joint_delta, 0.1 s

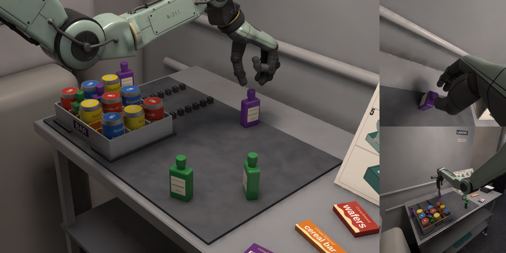R joints 27 37 64 -13 -66 22, 730 -355 1002, 0 0 -100, 67 -74 0, 26, tips 20 34 148, 31 79 150, 9 78 150, -13 48 79. Torso joints 790. Camera -464 -716 1556, 80 36 -49, 40 -91 -1

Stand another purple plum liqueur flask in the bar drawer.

R499498484496519503500t500500500i500500500m500500500r500500500
